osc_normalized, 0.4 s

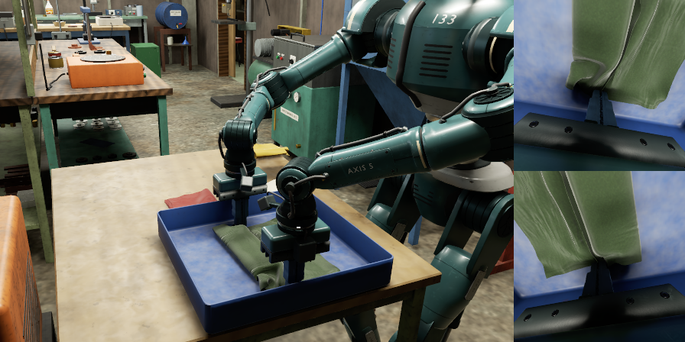R 493 -92 18, -1 0 -100, 100 -4 -1, 2. L 511 168 19, 0 0 -100, -100 8 0, 2. Base. Camera 891 757 518, -43 -83 -37, -89 45 2

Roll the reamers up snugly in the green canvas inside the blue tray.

[0.007, 0.002, 0.000, -0.003, -0.005, -0.009, 0.95, 0.007, 0.002, 0.001, 0.000, 0.000, 0.000, 0.95, 0.000, 0.000, 0.000]
